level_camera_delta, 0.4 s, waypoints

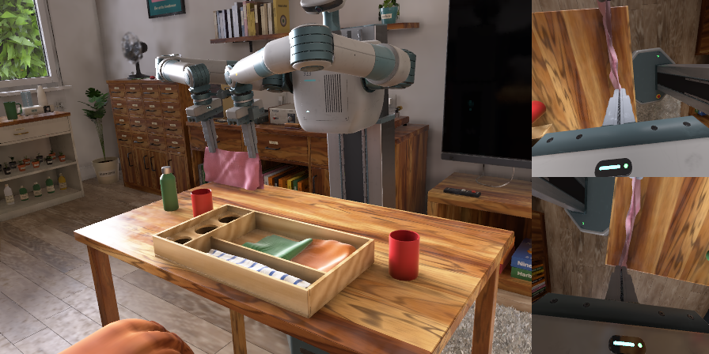R -206 332 1532, 10 99 12, -62 15 -77, 2. L -62 332 1417, 10 99 11, 61 -15 77, 2. Base. Camera 460, -2 28 96, 100 6 0

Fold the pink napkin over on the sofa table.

R499486532509502492498 L497486527510502492498 B500500500
